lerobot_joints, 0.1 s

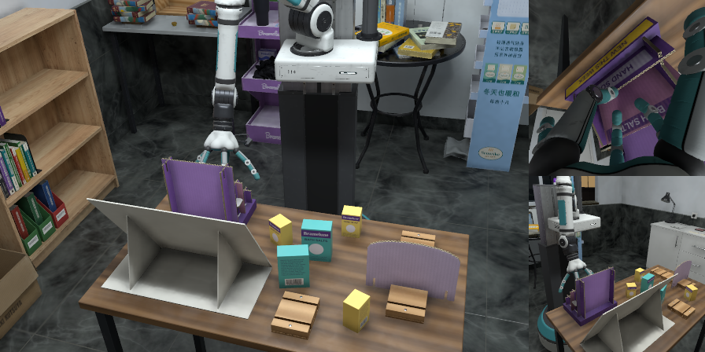R joints 37 41 128 131 21 -157, 484 -235 97, 48 -3 -88, 86 -14 48, 42, tips 0 -10 147, 110 -36 130, 23 31 146, -23 32 147, -112 -36 129. Torso joints 761. Base. Camera 1863 260 1035, -81 -21 -54, -21 98 -6
{"j1.pos": 37.0, "j2.pos": 41.3, "j3.pos": 127.7, "j4.pos": 130.7, "j5.pos": 20.7, "j6.pos": -157.4, "grip.pos": 27, "thumb_x.pos": 0.0, "thumb_y.pos": -10.0, "thumb_z.pos": 146.7, "index_x.pos": 110.4, "index_y.pos": -36.1, "index_z.pos": 130.0, "middle_x.pos": 22.8, "middle_y.pos": 31.4, "middle_z.pos": 146.5, "ring_x.pos": -22.8, "ring_y.pos": 31.6, "ring_z.pos": 146.9, "little_x.pos": -111.7, "little_y.pos": -36.2, "little_z.pos": 129.2, "t1.pos": 760.7, "forward.pos": 0.0, "left.pos": 0.0, "turn_left.pos": 0.0}

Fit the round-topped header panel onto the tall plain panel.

{"j1.pos": 34.4, "j2.pos": 33.9, "j3.pos": 131.5, "j4.pos": 124.6, "j5.pos": 20.4, "j6.pos": -147.6, "grip.pos": 27, "thumb_x.pos": 0.0, "thumb_y.pos": -9.9, "thumb_z.pos": 146.7, "index_x.pos": 111.4, "index_y.pos": -36.5, "index_z.pos": 129.0, "middle_x.pos": 22.7, "middle_y.pos": 31.4, "middle_z.pos": 147.1, "ring_x.pos": -23.2, "ring_y.pos": 32.3, "ring_z.pos": 147.7, "little_x.pos": -111.2, "little_y.pos": -36.5, "little_z.pos": 129.2, "t1.pos": 760.6, "forward.pos": 0.0, "left.pos": 0.0, "turn_left.pos": 0.0}
